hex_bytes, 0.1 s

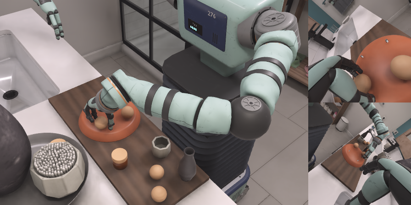R -318 499 893, 0 100 0, 55 0 -83, 81, tips 13 -10 103, 18 89 104, 3 90 105. L -146 636 608, 1 100 -1, 81 -1 -59, 49, tips 13 -8 105, 18 -70 105, 3 -70 105. Base. Camera 696, 0 68 74, 100 0 0

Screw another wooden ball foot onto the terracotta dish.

80080080080080080000080080080080080080080080080080A7FA8067FD80456D654800800800800800800800800800800800800
